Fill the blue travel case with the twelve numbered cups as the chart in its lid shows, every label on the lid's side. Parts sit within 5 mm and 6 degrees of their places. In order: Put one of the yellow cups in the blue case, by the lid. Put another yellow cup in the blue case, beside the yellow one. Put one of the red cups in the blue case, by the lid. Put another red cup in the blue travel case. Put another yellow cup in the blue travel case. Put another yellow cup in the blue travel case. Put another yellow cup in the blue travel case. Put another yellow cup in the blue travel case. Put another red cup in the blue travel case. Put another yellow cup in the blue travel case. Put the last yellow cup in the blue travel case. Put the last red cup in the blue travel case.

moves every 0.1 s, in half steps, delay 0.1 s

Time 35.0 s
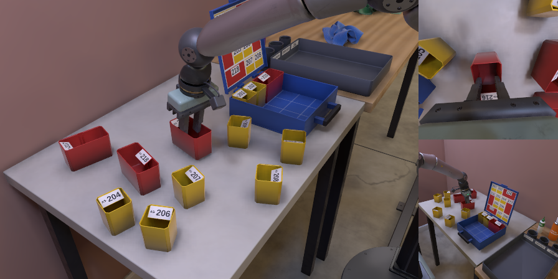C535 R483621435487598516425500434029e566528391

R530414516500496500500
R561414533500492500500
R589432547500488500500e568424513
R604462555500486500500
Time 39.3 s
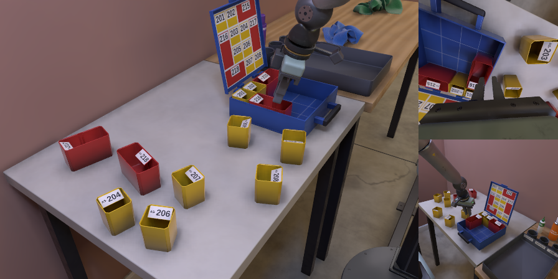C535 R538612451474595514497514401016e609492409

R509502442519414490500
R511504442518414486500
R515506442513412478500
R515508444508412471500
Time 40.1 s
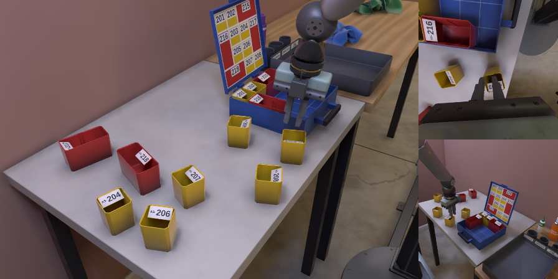C535 R543615427496600501595504470016e607492410

R503506492497488494500
hold
hold
hold
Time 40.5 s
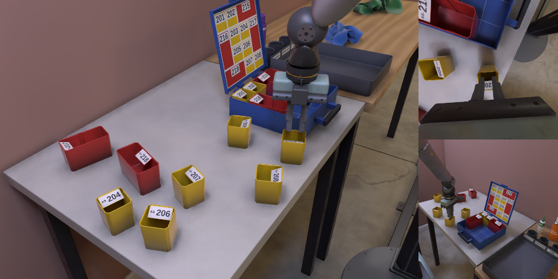C535 R544617425500600500598500479016e605493410

R500516500
R500534500
R500538500
R500530500
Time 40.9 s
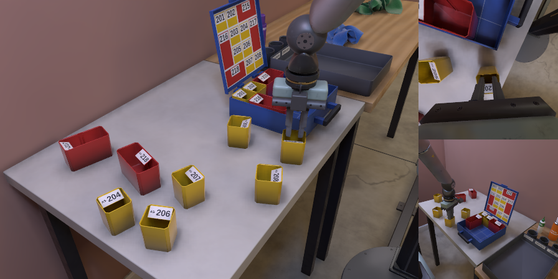C535 R544622425500600500598500479016e601495411

R500518500
R500510500500500500516
R500504500
hold
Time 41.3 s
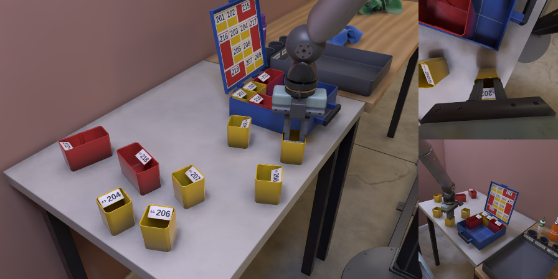C535 R544625425500600500598500479030e599496411

hold
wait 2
R500486500
R500466502500502500500
R500436512500512500500
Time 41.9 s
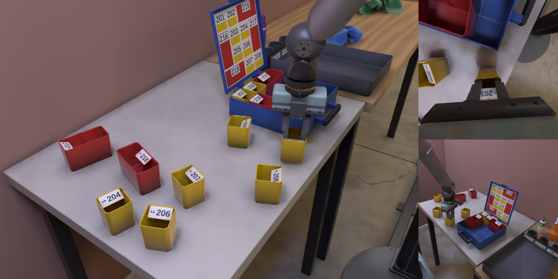C535 R544621425500600500598500478029e602495411

R499414526500528500500
R500416548500554500500
R497434571500576500500
R497464583500590500500
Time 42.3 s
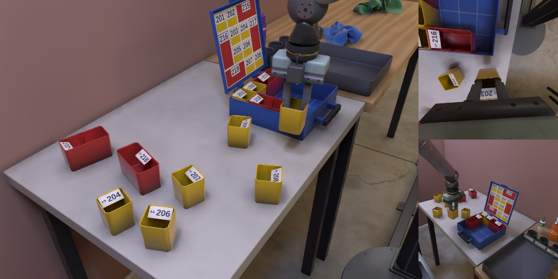C535 R544604436500600500582500443029e611491411

R497486587500598500500
R495498587500600498500
R493500588500598498500e456516506
R491502586500598500500
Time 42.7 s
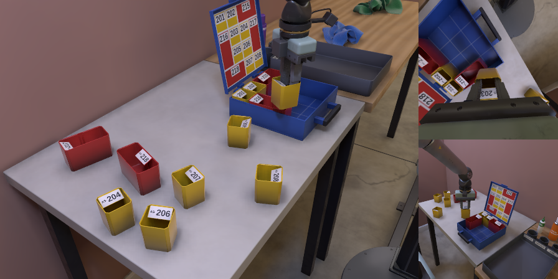C535 R543603455500600500521500402029e605493414

R489504584500598500500
R488510580502592500500
R491516568502580500500
R494514547500554500500
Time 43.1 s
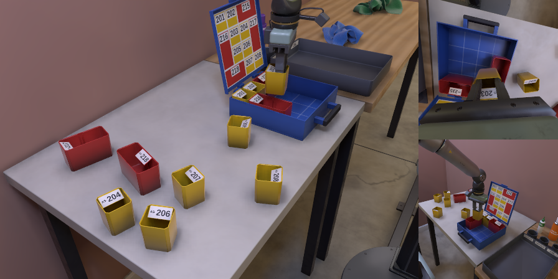C535 R540605472500600500454500411029e594499416

R496510529500530500500
R498506512500514500500
hold
hold
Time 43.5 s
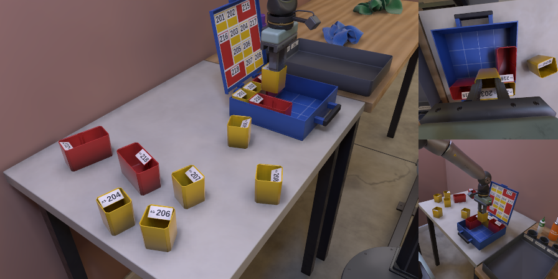C535 R540606476500600499441500419029e591501418

hold
hold
R500508500500500502500
R498518500499498504500
R498532500
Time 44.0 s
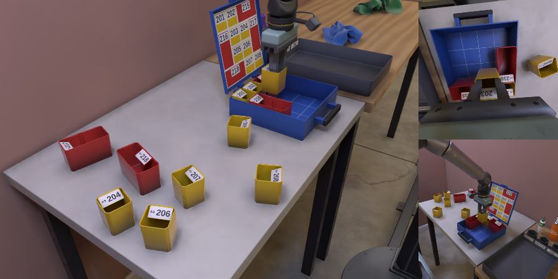C535 R540608476499600499442499419029e591501418

R498546500
R498556500
R498554500
R498546500
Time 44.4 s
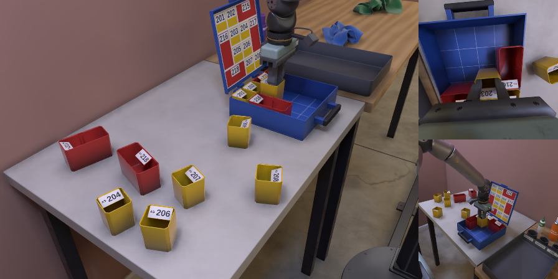C535 R539619476499600499442498418029e585505421

R498534498
R500520500
hold
R500502500
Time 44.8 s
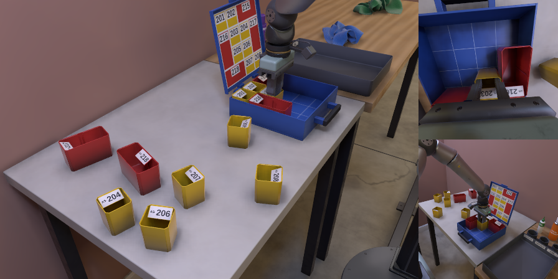C535 R539624476499600499442498418029e583507422

R500502500500500500493
hold
hold
hold
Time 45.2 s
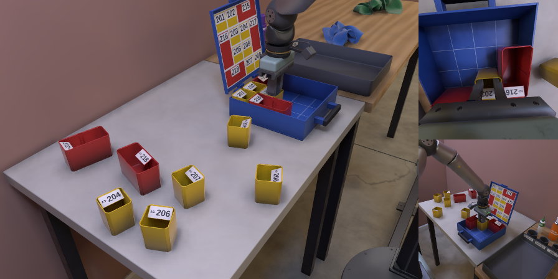C535 R539624476499600499442498418022e583508422

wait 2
R500484500
R500468498
R498452496500502502500
R493444491501506504496
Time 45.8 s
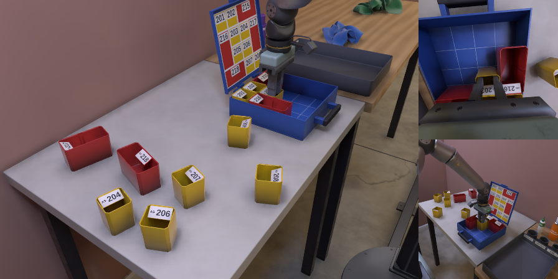C535 R539618475498600499442498419022e586505420

R474460471502516514500
R451482446499528526500
R431494420493540537500
R419498402485548540500
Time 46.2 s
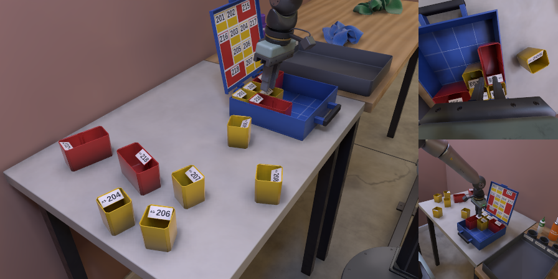C535 R529612464480598500428485432018e593500415

R414500394476550533500
R416500392469550524500
R418500392464548515500
R417500390459546509500
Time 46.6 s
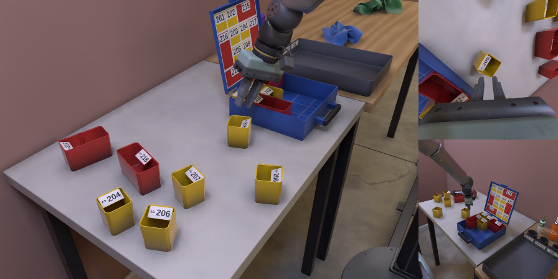C535 R510612441460591491414459470018e592500410

R419500389456546504500
R421500391457546497500
R419500391459544495500
R419500391459544493500
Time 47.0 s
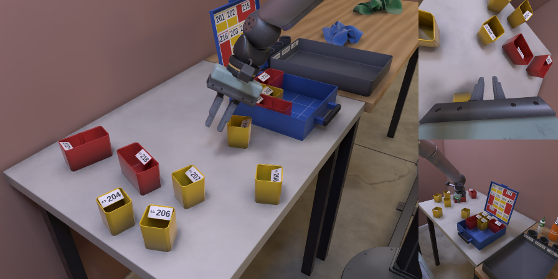C535 R493612417455586478411457515018e585505402

R422498393459546491500
R422500393460546487500
R422502393462546485500
R420504393462546487500e461554449
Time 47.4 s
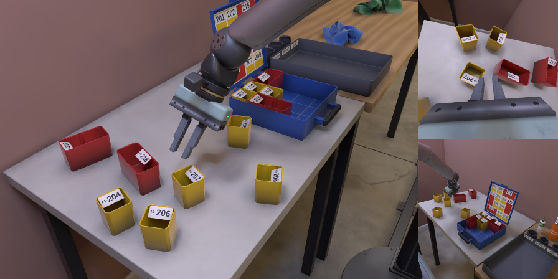C535 R475612393454583468420476555018e576515393

R422508397464542490500
R428510408469536494500
R447510436477524497500
R469506466486514500500
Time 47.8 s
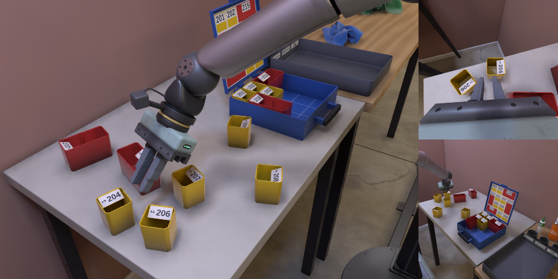C535 R460615373450578463437496577018e569526385

R484502488
R496500497
R500500500
hold
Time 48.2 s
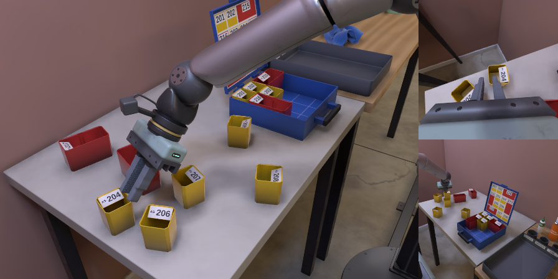C535 R459615371448577462439498579018e568527384

R498504500
R487518492
R476534483
R473540481
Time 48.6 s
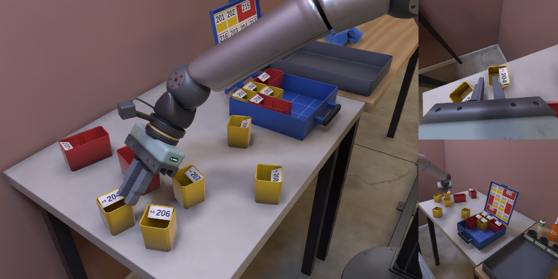C535 R456619369449577462439498579018e566531384

R478534485
R487522492
R494510497
hold
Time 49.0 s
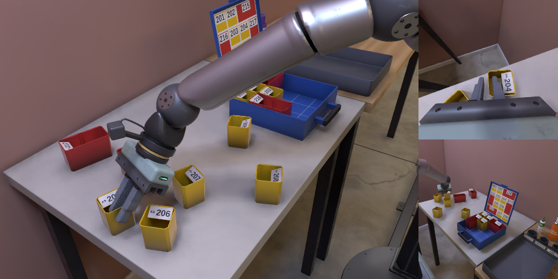C535 R452624367448577462439498579018e563537383

hold
R500500500500500500482
hold
hold
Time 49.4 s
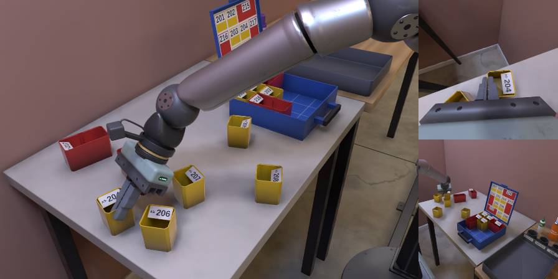C535 R452624367448577462439498579001e563537383

hold
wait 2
R500484500
R502464502
R512434513
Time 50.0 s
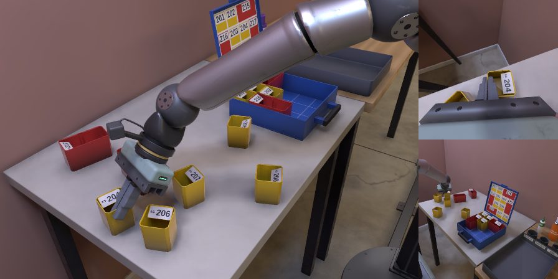C535 R452622367448577462439498579001e564535383

R524416529500498500500
R547416554500496500500
R567434580500494500500
R579462595500494500500e546432544
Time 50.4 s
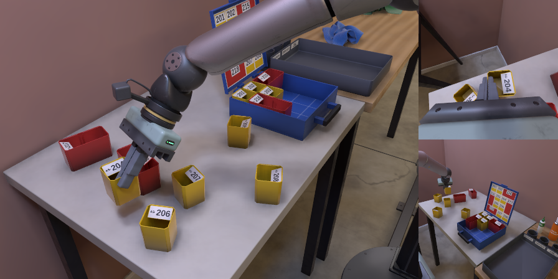C535 R460605376449577461437498578001e573519389

R583486600500492498500e540444545
R586498604500492498500e537454550
R586500606500492500500
R588502602500492500500
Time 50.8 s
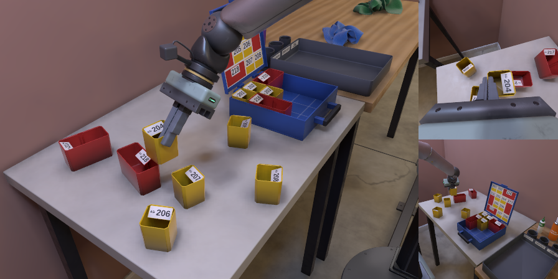C535 R478601398451576458433498574001e582508399

R588502602500492498500
R588502604500492498500
R586502606500492498500
R586504606500492500500
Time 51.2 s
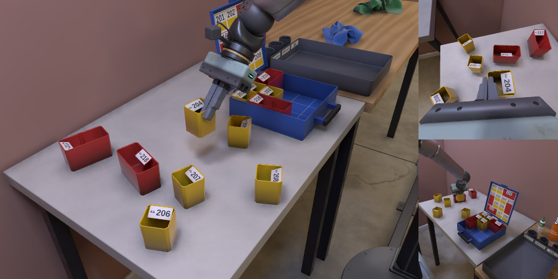C535 R498601420453576455429498571001e588503410

R586502604500492500500
R588502604500492498500
R586502604502492498500
R586502602502492500500
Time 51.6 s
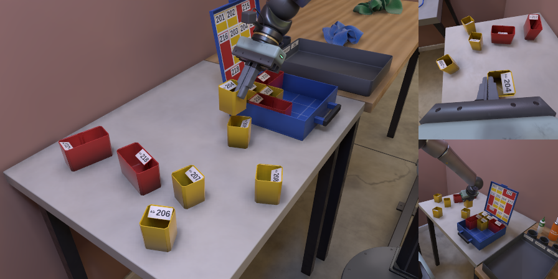C535 R517601443456576452425498566001e592501420

R586500602500492500500
R586502604500492498500
R584504602500492498500
R579512595500494500500
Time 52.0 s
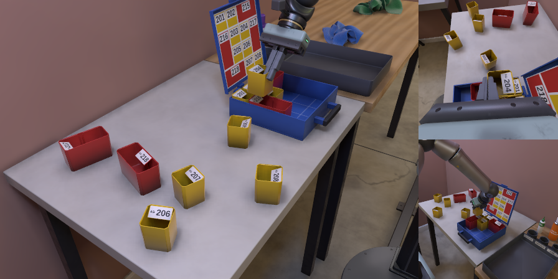C535 R536602466459577450421498562001e593503432

R569516582500494500500
R548514556
R526510533
R510506513500498500500
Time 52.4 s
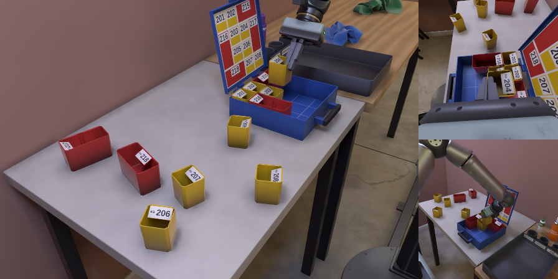C535 R549604481461576449419498559001e592507441

hold
hold
hold
R498508498
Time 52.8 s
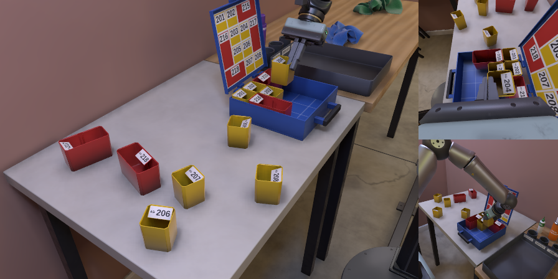C535 R550605482461576448419498558001e591507442

R498518498500502500500
R498534500
R498546500
R498556498
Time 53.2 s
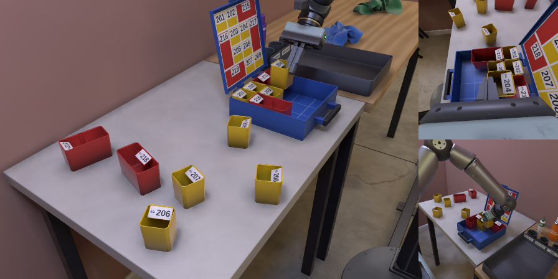C535 R549610482461576449419498559001e589510444

R498556498
R498546500
R498534500
R500518500
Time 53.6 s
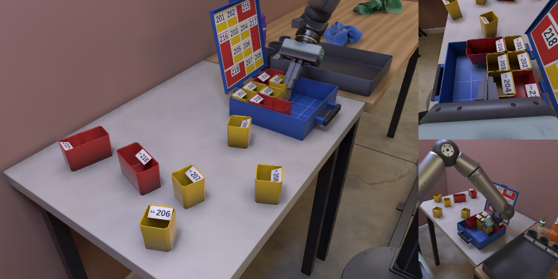C535 R549621482461576449419498559001e585516447

R500508500500500500510
R500502500500500500508
hold
hold
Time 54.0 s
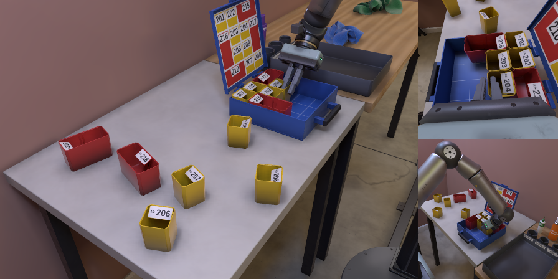C535 R549623482461576449419498559008e584516448

hold
hold
R507488509
R512474517
R519458526500502500500e512486496
